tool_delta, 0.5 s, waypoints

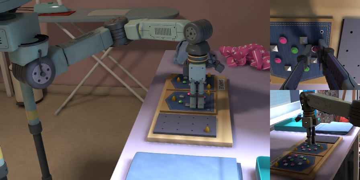R 184 510 1028, 1 100 0, -21 0 -98, 14. Camera 556, -2 40 91, 100 6 0

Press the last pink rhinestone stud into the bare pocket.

R500501504500499500487
